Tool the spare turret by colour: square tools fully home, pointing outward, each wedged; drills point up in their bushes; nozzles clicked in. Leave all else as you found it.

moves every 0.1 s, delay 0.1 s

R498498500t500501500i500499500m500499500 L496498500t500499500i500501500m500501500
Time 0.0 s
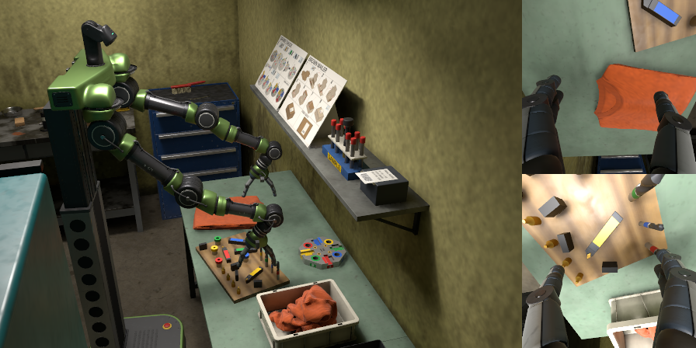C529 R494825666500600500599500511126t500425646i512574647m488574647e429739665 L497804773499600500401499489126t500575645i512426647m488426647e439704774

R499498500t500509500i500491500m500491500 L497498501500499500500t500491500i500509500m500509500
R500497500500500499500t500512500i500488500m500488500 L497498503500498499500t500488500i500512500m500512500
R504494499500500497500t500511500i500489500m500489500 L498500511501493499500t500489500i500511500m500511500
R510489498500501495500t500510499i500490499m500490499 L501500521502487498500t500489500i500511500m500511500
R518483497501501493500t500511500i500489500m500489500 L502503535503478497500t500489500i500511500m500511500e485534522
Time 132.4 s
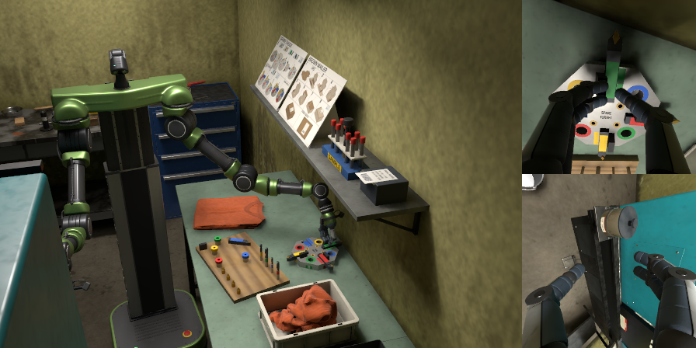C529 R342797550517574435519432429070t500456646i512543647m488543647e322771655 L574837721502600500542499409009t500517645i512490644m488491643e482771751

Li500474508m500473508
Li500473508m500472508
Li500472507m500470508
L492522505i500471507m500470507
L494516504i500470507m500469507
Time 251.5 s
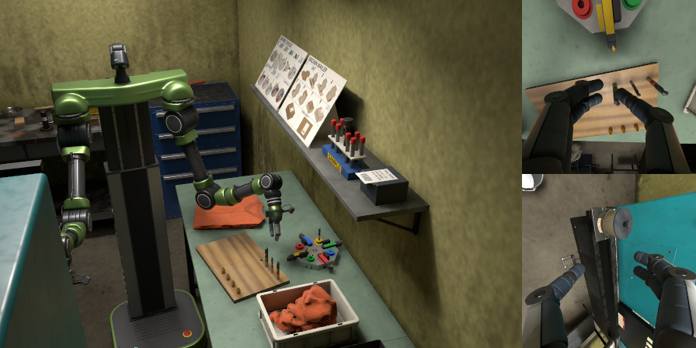C529 R343791550517574435520433429070t500456646i512543647m488543647e322766655 L511813696501600501517501401017t500518645i512484646m488484647e438793750

L480512488499504501500
L491509496
hold
L499501501
hold
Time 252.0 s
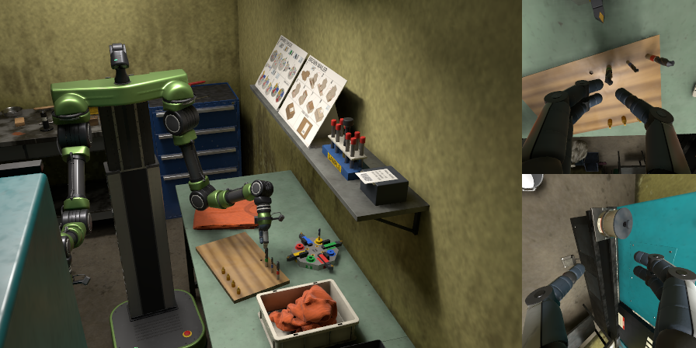C529 R343791550517574435520433429070t500456646i512543647m488543647e322766655 L502817690500600500511500401017t500518645i512484646m488484647e432794751

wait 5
L500499501
hold
hold
L500506501
L499513501
L499523501
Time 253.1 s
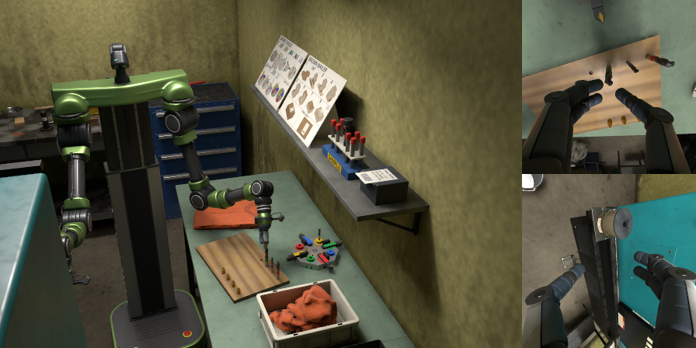C529 R343791550517574435520433429070t500456646i512543647m488543647e322766655 L502818690500600500511500401017t500518645i512484646m488484647e432794751

L499531501
L499535501
L499533501
L499525501
L499516501
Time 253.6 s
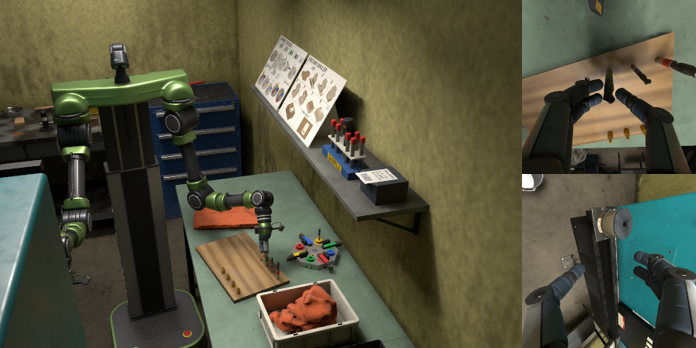C529 R343791550517574435520433429070t500456646i512543647m488543647e322766655 L502831690500600500511500401017t500518645i512484646m488484647e429795753

hold
hold
hold
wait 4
L500500500t500495500i500504500m500505500
L500500500500501500500
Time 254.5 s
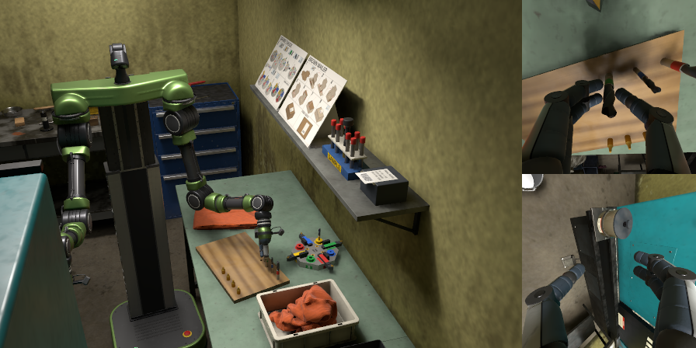C529 R343791550517574435520433429070t500456646i512543647m488543647e322766655 L502835690500600500511500401017t500518645i512484646m488484647e428795753

Lm500505500
Lt500495500i500504500m500505500
Lt500495500i500499500m500505500
Lt500501500m500505500
Lt500501500m500505500
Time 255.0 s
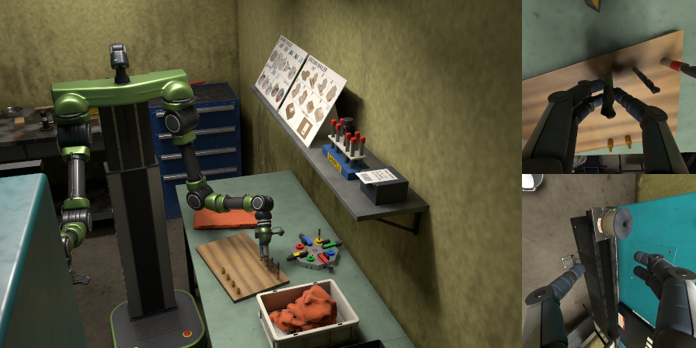C529 R343791550517574435520433429070t500456646i512543647m488543647e322766655 L502835690500600500510500401005t500511646i512486647m488491647e428795753

L499499501t500494497i500506498m500503498
L499496501t500487495i500510497m500506496
L500491501t500483492i500514495m500509494
L500480501499499500500
L501470501t500488494i500516494m500505498
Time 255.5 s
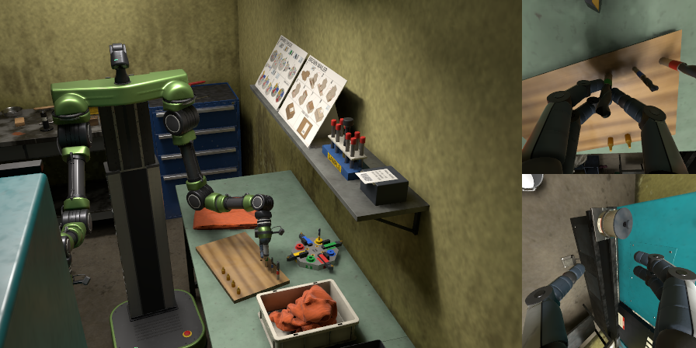C529 R343791550517574435520433429070t500456646i512543647m488543647e322766655 L502834690500600500510500401000t500508644i512485647m488499643e429795753

L506465502498499500500t500489495
L515467504497498500500
L531476508496496501500i500517493
L547486511496494501500
L561494514496492501500
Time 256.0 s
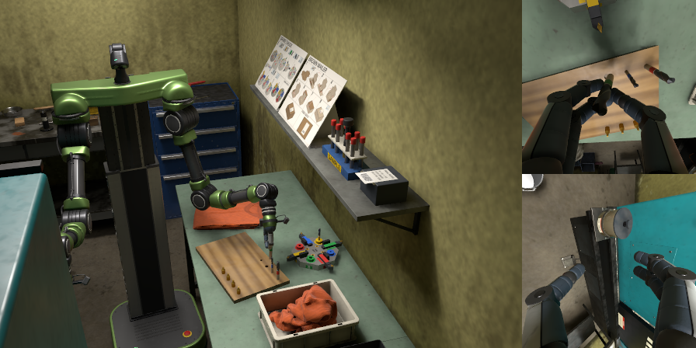C529 R343791550517574435520432429070t500456646i512543647m488543647e322766655 L509821691499600496514496401000t500507644i512485647m488499643e434794751

L569498515496491501500
L571499516496490501500
L570499516496490501500
L561501514496491501500
L550504512497493501500
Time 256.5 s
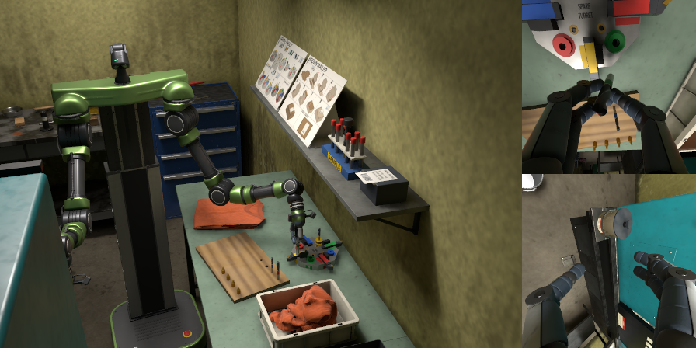C529 R343791550517574435520433429070t500456646i512543647m488543647e322766655 L540821697497599489528491404000t500507644i512485647m488499643e454786748

L532508508498495500500
L518509505t500490496
L506507502
hold
hold
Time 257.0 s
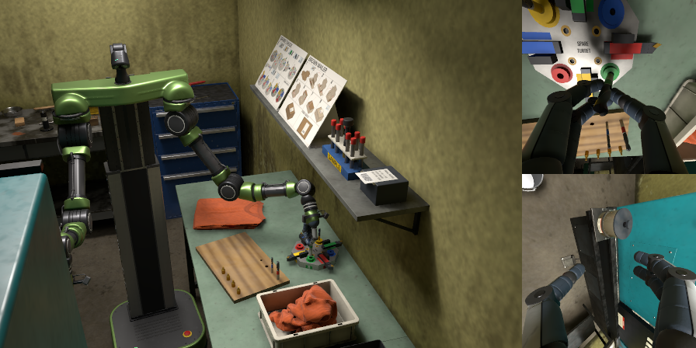C529 R343791550517574435520433429070t500456646i512543647m488543647e322766655 L552824700497599487534489406000t500507644i512485647m488499643e465780748

hold
Li500518492m500504498
hold
hold
hold
hold
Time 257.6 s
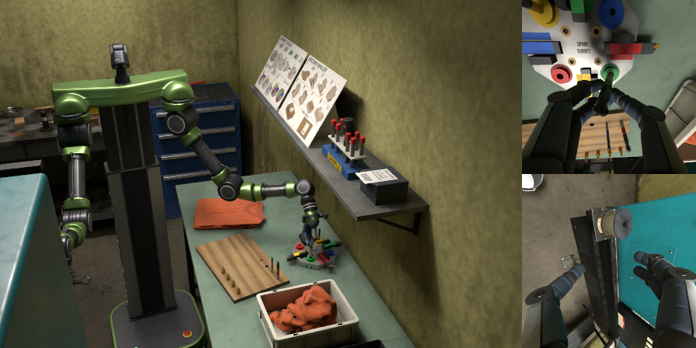C529 R343791550517574435520433429070t500456646i512543647m488543647e322766655 L552825700498599487533489406000t500508644i512485647m488499643e464780748

hold
hold
L498498500
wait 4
L500499499
L500500498499500500500
L500500498
L499501499
L499502500
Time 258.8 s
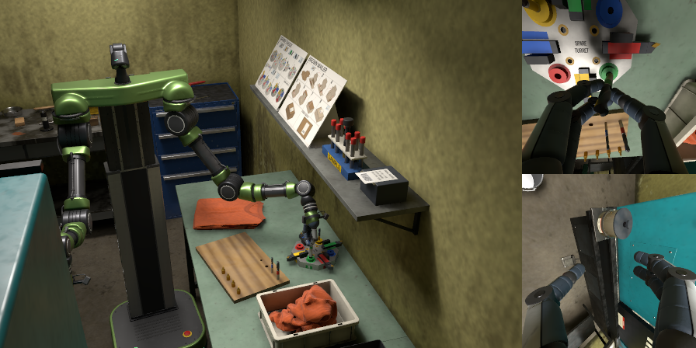C529 R343791550517574435520433429070t500456646i512543647m488543647e322766655 L552825699498599486534488407000t500508644i512485647m488499643e465780748

L498503501t500491496i500519491
L499502502
hold
L499499503
L499499503
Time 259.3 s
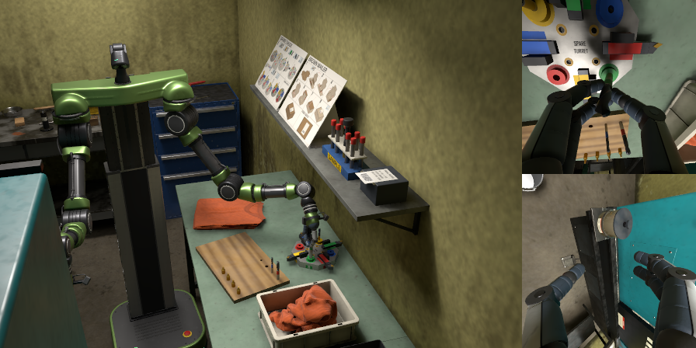C529 R343791550517574435520433429070t500456646i512543647m488543647e322766655 L552826699498599486533488407000t500508644i512486646m488500643e465780748

L499500502502500500500
L499500500504500499500
L498500497507500499500
L497500495510500498500
L497500493511500498500
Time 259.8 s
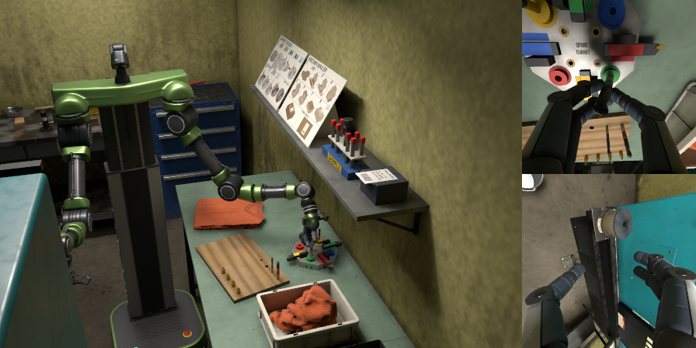C529 R343791550517574435520433429070t500456646i512543647m488543647e322766655 L552827699498600490533492406000t500508644i512486646m488500643e465780747

L498501493510500498500
L498502494509500498500
L498502495508500498500
L498502495508500498500
L498503496
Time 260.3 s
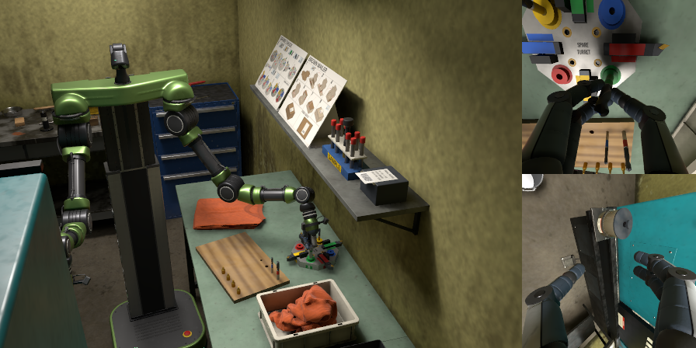C529 R343791550517574435520433429070t500456646i512543647m488543647e322766655 L551828697501600505533505406000t500508644i512486646m488500643e465779742

L498504497503500499500
L498505499
L499505500
L499505500
L499505500
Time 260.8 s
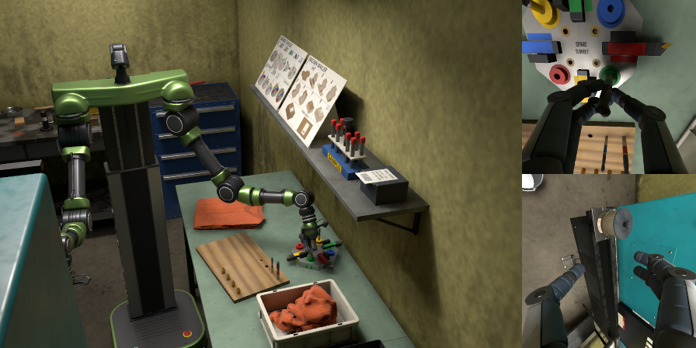C529 R343791550517574435520433429070t500456646i512543647m488543647e322766655 L551830695502599510534509406000t500508644i512486646m488500643e465778741

L499505500
L498506501
L498506501
L499506501
L499504501
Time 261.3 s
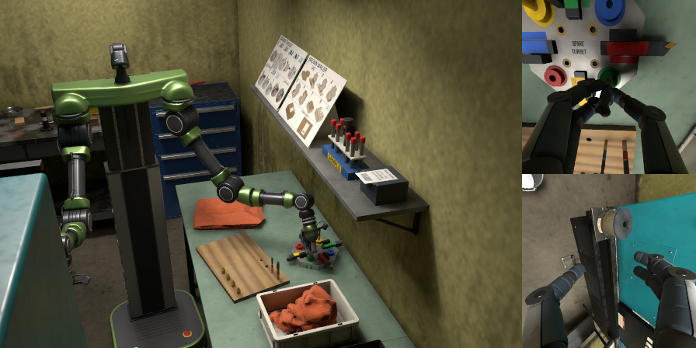C529 R343791550517574435520433429070t500456646i512543647m488543647e322766655 L551834695502599510533509406000t500508644i512486646m488500643e465778741

hold
hold
hold
L499499500t500494498i500514494m500503499
Lt500498500i500504499m500501500
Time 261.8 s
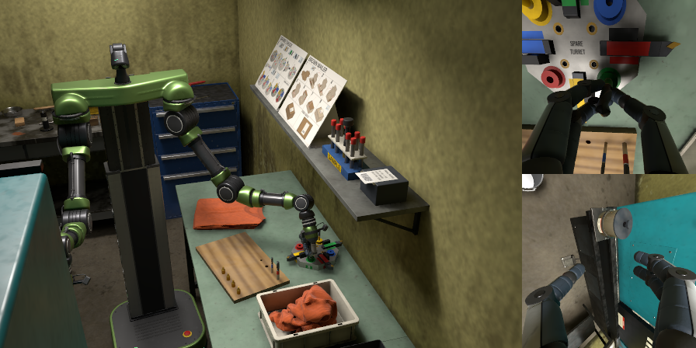C529 R343791550517574435520433429070t500456646i512543647m488543647e322766655 L551835695502599510534509406000t500508644i512486646m488500643e465778741

Lt500501500i500499500m500499500
Lt500502500i500498500m500497500
Lt500503500i500497500m500496500
Lt500505499i500496499m500494500
Lt500507500i500495499m500489502
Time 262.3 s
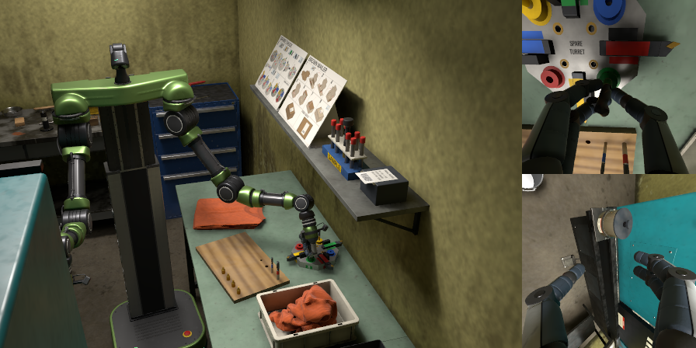C529 R343791550517574435520433429070t500456646i512543647m488543647e322766655 L551835695502599510533509406004t500511645i512482647m488497643e465778741

Li500497500m500489503
Lt500504501i500499500m500491502
L499498501i500503501m500495502
L499495501i500504500m500497501
L499490501
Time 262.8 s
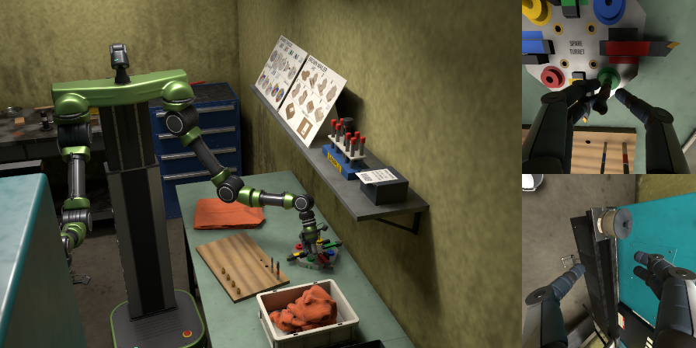C529 R343791550517574435520433429070t500456646i512543647m488543647e322766655 L551835695502599510533509406018t500518645i512480647m488485646e465778741

L499478501
L499465501m500499500
L497456500
L494455499500501501500
L484464495499502501500
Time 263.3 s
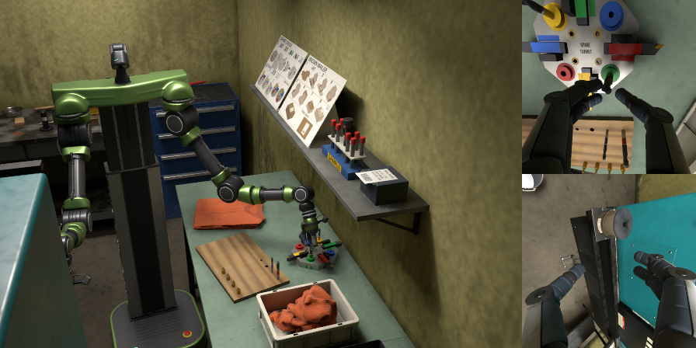C529 R343791550517574435520433429070t500456646i512543647m488543647e322766655 L551823695502599510534509406017t500518645i512482647m488483647e465778741

L472476490498504501500
L454488484497507501500
L439495478496509502500
L430499475496511502500
L428501474495511502500
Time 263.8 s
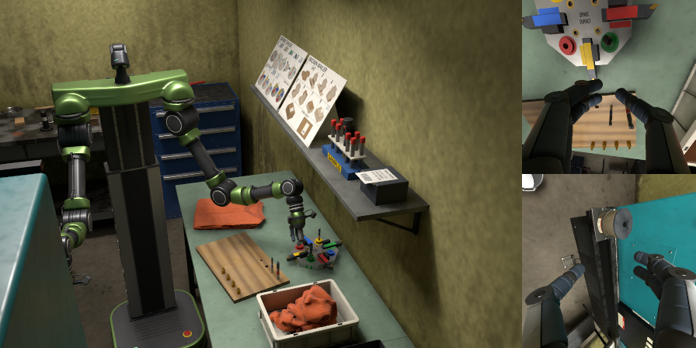C529 R343791550517574435520433429070t500456646i512543647m488543647e322766655 L534815689501600506525505403017t500518645i512483646m488483647e457783741

L434509477496510501500
L445516481496508501500
L463518487497506501500
L479515493
L491509497
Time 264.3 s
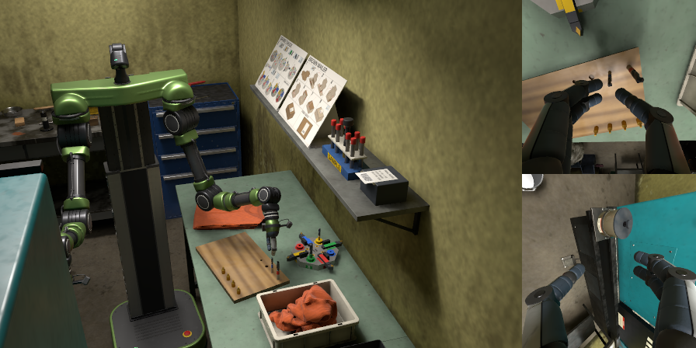C529 R343791550517574435520433429070t500456646i512543647m488543647e322766655 L509820680501600500512500401017t500518645i512483646m488483647e440791744

L496505500
hold
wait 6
L500499501
hold
hold
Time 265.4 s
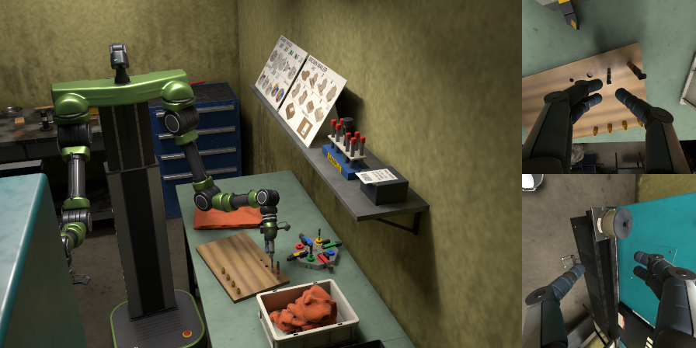C529 R343791550517574435520433429070t500456646i512543647m488543647e322766655 L508822679500600500511500401017t500518645i512483646m488483647e438792745

L500504500
L499509500500501501500
L499517500
L499523501
L500526501
L500524501
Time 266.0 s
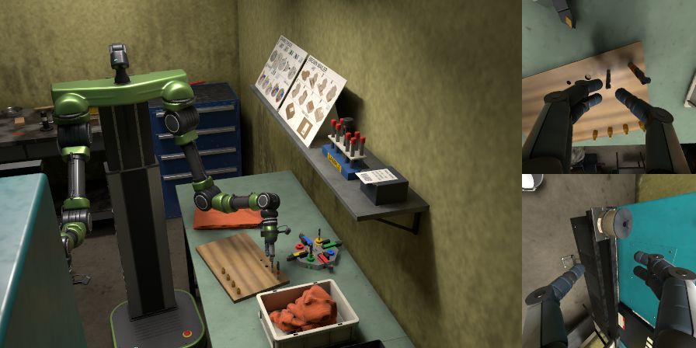C529 R343791550517574435520433429070t500456646i512543647m488543647e322766655 L508827679499600500510500401017t500518645i512483646m488483647e438792745

L499518501
L499512501
L499505501
hold
hold
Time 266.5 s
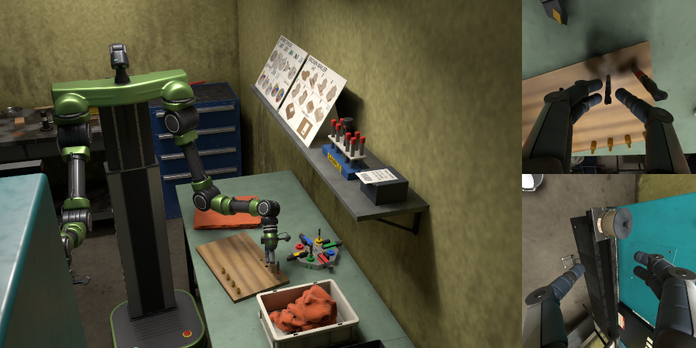C529 R343791550517574435520433429070t500456646i512543647m488543647e322766655 L508835679499600500510500401017t500518645i512483646m488483647e437792746

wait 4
Lt500495500i500505500m500505500
hold
L499499501i500505500m500505500
Lt500495500i500505500m500505500
Lt500495500i500505500m500505500
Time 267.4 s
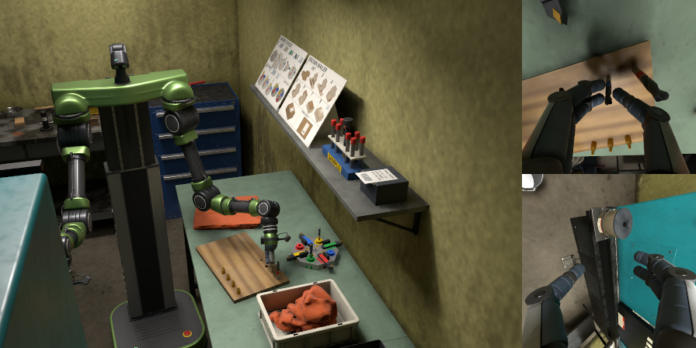C529 R343791550517574435520433429070t500456646i512543647m488543647e322766655 L508835679499600500510500401009t500513645i512487647m488487647e437792746

Lt500495500i500505500m500505500
Lt500495500i500505500m500505500
Lt500498499i500503499m500502499
L499496501t500492496i500507496m500505497
L499491501t500487493i500512494m500508495
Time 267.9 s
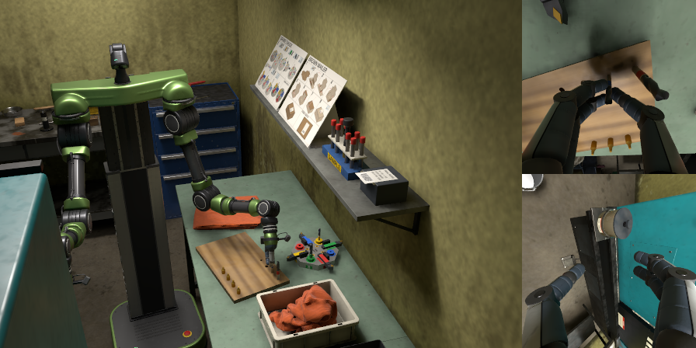C529 R343791550517574435520433429070t500456646i512543647m488543647e322766655 L508835679499600500510500401000t500509646i512490648m488493647e437792746

L500477501t500486493i500513494m500509496
L502464501500499499500i500514494
L509452505500497500500
L519447510500493500500
L535444517499488500500i500515493
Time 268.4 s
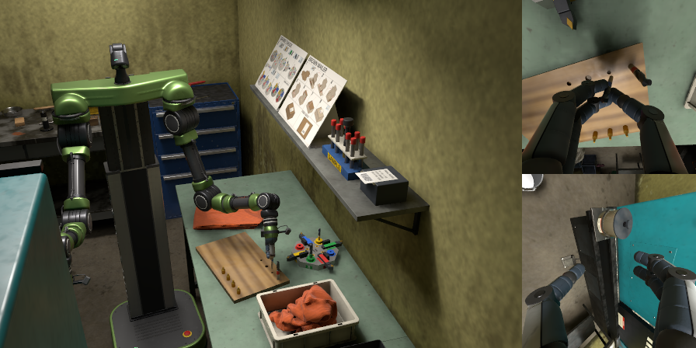C529 R343791550517574435520433429070t500456646i512543647m488543647e322766655 L509824680500600500512500401000t500506644i512490647m488499644e439792745

L549446524499483500500
L561453530499480500500
L566463533498478500500
L568478534497477499500
L568491534496477499500
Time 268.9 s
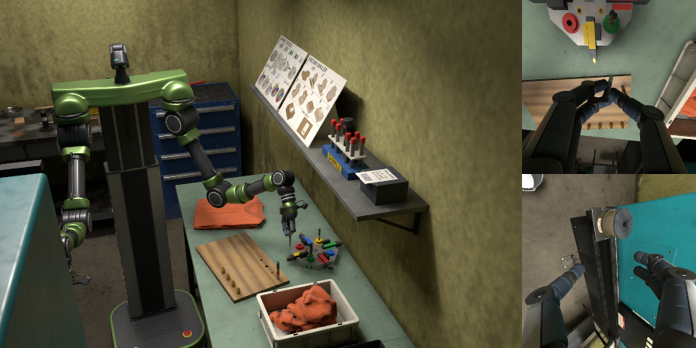C529 R343791550517574435520433429070t500456646i512543647m488543647e322766655 L531802689500600498536498407000t500506644i512490647m488499644e455784742

L568506535496477499500
L568518534495478499500
L563534532495479499500
L556545528495481499500
L540550521496486499500
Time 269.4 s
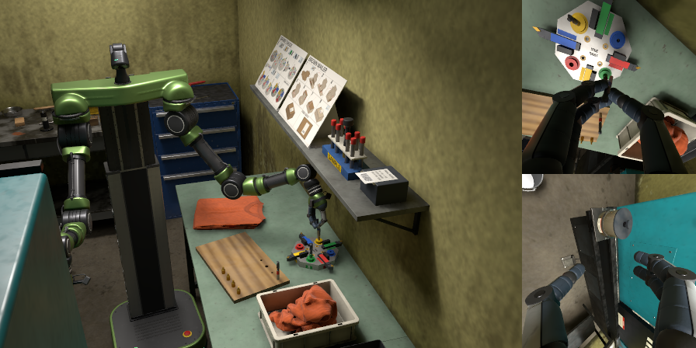C529 R343791550517574435520432429070t500456646i512543647m488543647e322766655 L562806704501600491566493425000t500506644i512490647m488499644e470776746

L525547514497491498500
L511534507498495498500
L503521502
L499510500
L498504500
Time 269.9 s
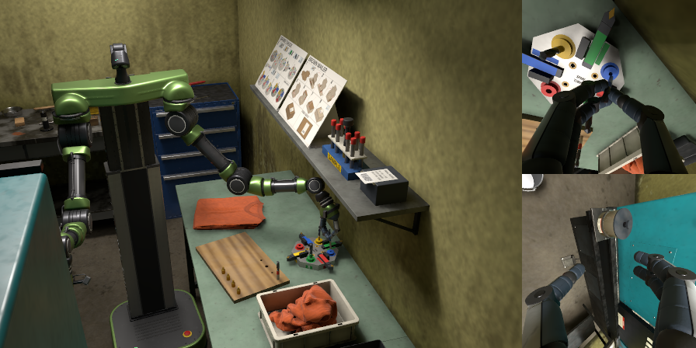C529 R343791550517574435520433429070t500456646i512543647m488543647e322766655 L574823710503599487576489436000t500506644i512490647m488499644e474773748

hold
hold
hold
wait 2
Lt500489495i500516492
hold
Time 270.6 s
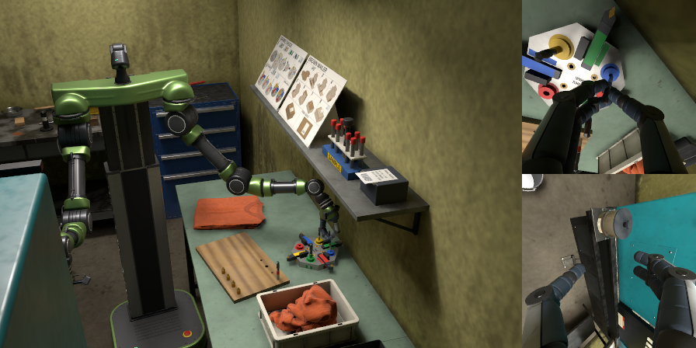C529 R343791550517574435520433429070t500456646i512543647m488543647e322766655 L574825710504599487576489436000t500506644i512490647m488499644e474773748

hold
hold
hold
L498498500499500500500
hold
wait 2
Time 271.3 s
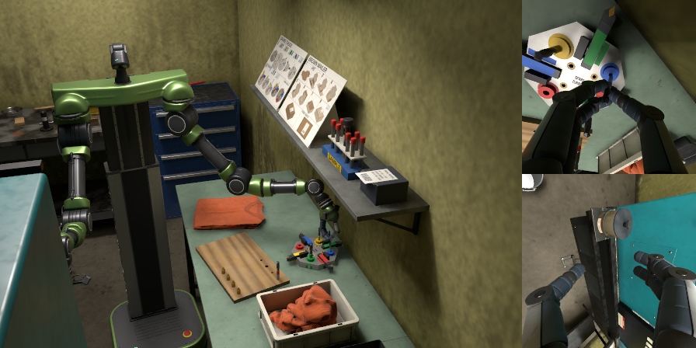C529 R343791550517574435520433429070t500456646i512543647m488543647e322766655 L574825709504599487576488436000t500506644i512491646m488499644e474773749

hold
L499500501500500499500
L499501500500500498500
L498503500
L498503500
L498502501500500499500
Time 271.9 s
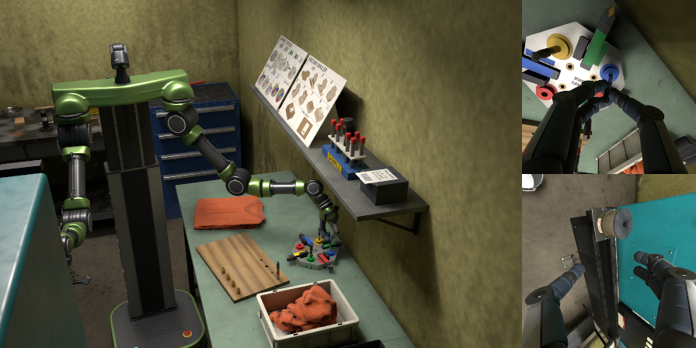C529 R343791550517574435520433429070t500456646i512543647m488543647e322766655 L574826709505599487576487436000t500506644i512491646m488499644e473774749

L498501502
L498500503
L498499503501500500500
L499499502502500501500
L499499499504500501500
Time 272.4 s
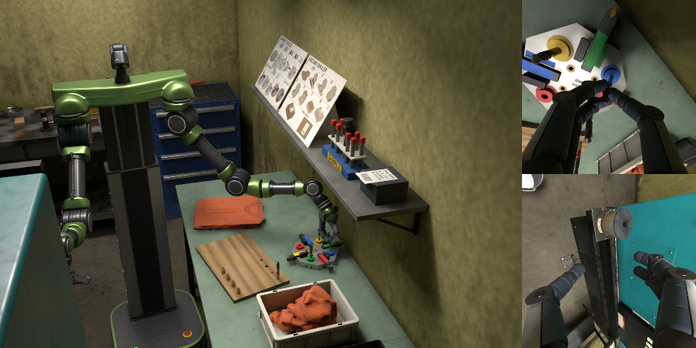C529 R343791550517574435520433429070t500456646i512543647m488543647e322766655 L574827710506599487575487436000t500506644i512491646m488499644e473774749

L500500497507500502500
L501500495509500503500
L501501494510500504500
L501501493510500503500
L501502494509500503500t500490495i500517492
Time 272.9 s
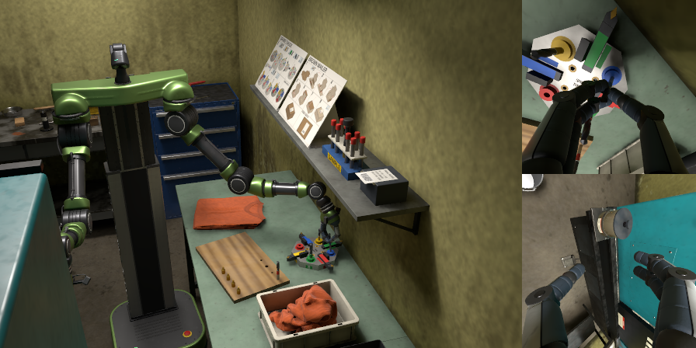C529 R343791550517574435520433429070t500456646i512543647m488543647e322766655 L574828708501600499576498435000t500506644i512491646m488499644e476770745

L501502495508500502500
L501502495507500502500
L500503496505500502500
L500503497
L498505499
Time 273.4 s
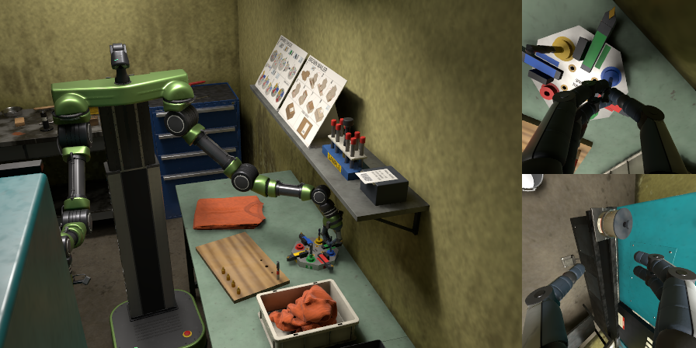C529 R343791550517574435520433429070t500456646i512543647m488543647e322766655 L575829706498600510576508435000t500506644i512491646m488499644e481764740

L498505500
L499505500
L499505500
L499505500
L498505501
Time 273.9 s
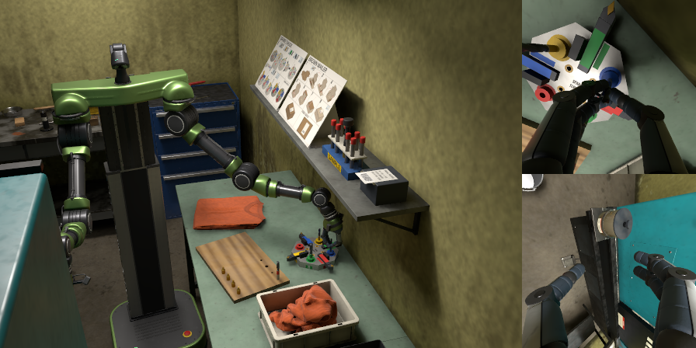C529 R343791550517574435520433429070t500456646i512543647m488543647e322766655 L575832706497599510576509435000t500506644i512491646m488499644e482762740

L498505501
L498505501
L498504501
hold
hold
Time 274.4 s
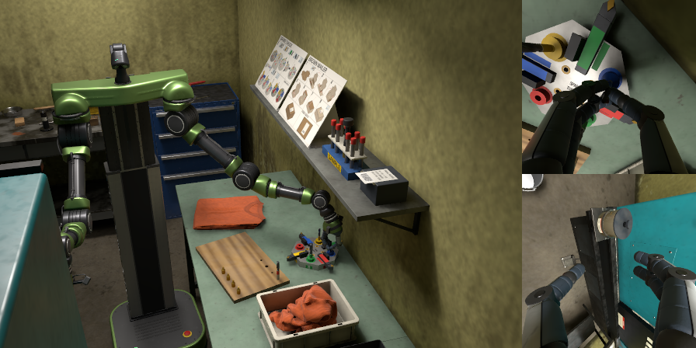C529 R343791550517574435520433429070t500456646i512543647m488543647e322766655 L575835706497599510576509435000t500506644i512491646m488499644e482762739

hold
Lt500494497i500510495m500503498
Lt500499500i500502500m500501500
Lt500501500i500499500m500499500
Lt500502500i500498500m500497500
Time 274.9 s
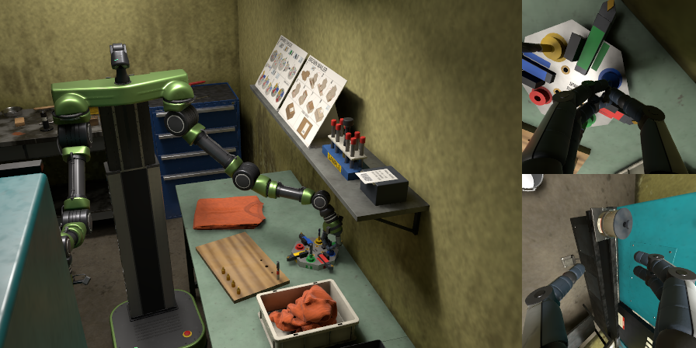C529 R343791550517574435520433429070t500456646i512543647m488543647e322766655 L575835706497599510576508435000t500507644i512491647m488499644e482762739

Lt500503500i500497500m500496500
Lt500506500i500494500m500491501
Lt500509501i500493500m500489502
Li500496500m500490502
Lm500493502
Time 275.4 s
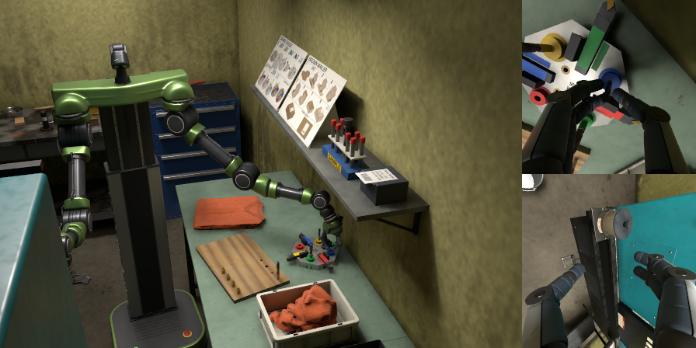C529 R343791550517574435520433429070t500456646i512543647m488543647e322766655 L575835706497599510576508435011t500515645i512484647m488489645e482762739

Lm500496501
hold
hold
L499495500m500499500
L498491500
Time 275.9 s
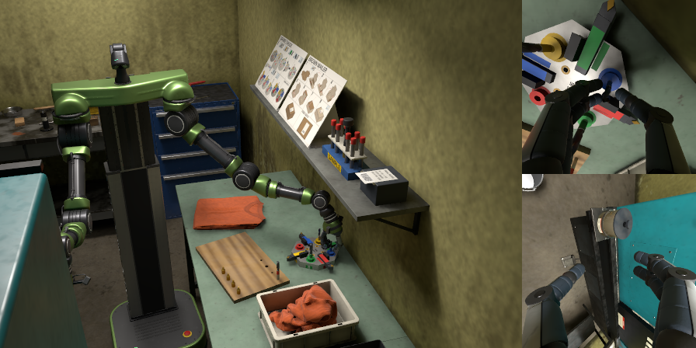C529 R343791550517574435520433429070t500456646i512543647m488543647e322766655 L575835706497599510576508435017t500518646i512483647m488484647e482762739

L495480498500501500500
L489470496500502500500
L478460488499505500500
L466456481498509500500
L453462473498512501500
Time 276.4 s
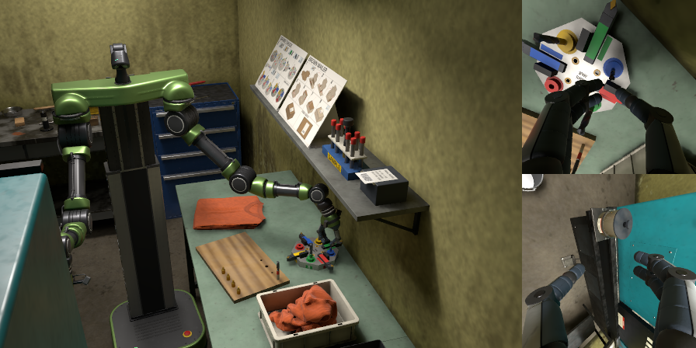C529 R343791550517574435520433429070t500456646i512543647m488543647e322766655 L572826704498600509574508433017t500518646i512483647m488483647e478766740

L444472467497515501500
L438484463497516501500
L436493461497517501500
L435497461497517501500
L436499461497518501500
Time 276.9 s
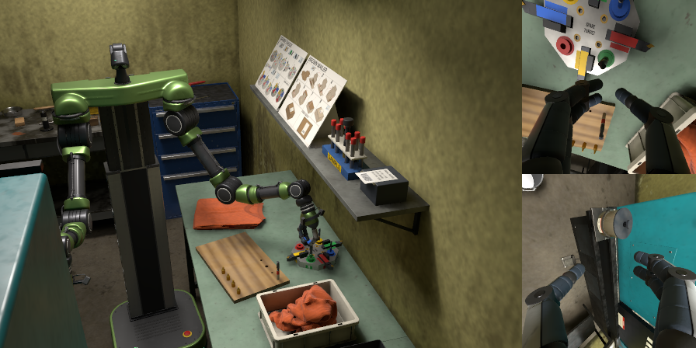C529 R343791550517574435520433429070t500456646i512543647m488543647e322766655 L549815689500600506558505418017t500518646i512483647m488483647e463778738

L437500462497517501500
L439500463497517501500
L447503469497514500500
L457506475497511500500
L472509484498507500500
